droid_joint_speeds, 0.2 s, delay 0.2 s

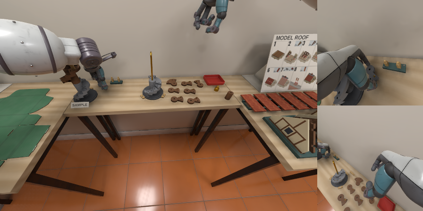R joints 143 58 -86 97 -79 67 -152, 789 -224 303, -10 28 -96, 94 34 0, 27, tips 24 25 133, 25 91 135, 9 54 93. L joints 145 48 -120 103 60 -77 103, 830 306 33, 2 1 -100, -75 -66 -2, 42, tips 22 -14 153, 21 -98 154, 9 -55 82. Torso joints 282. Base. Camera 257 -5 431, 68 -4 -73, -6 -100 0

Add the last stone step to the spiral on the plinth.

[-0.02, 0.01, -0.01, 0.01, 0.00, -0.02, 0.00, 0.77, 0.000, 0.000, 0.000, 0.000, 0.000, 0.000, 0.000, 0.000, 0.000, 0.01, 0.05, 0.00, 0.24, -0.11, 0.27, -0.35, 0.77, 0.000, 0.000, 0.000, 0.000, 0.000, 0.000, 0.000, 0.000, 0.000, 0.010, 0.000, 0.000, 0.00]
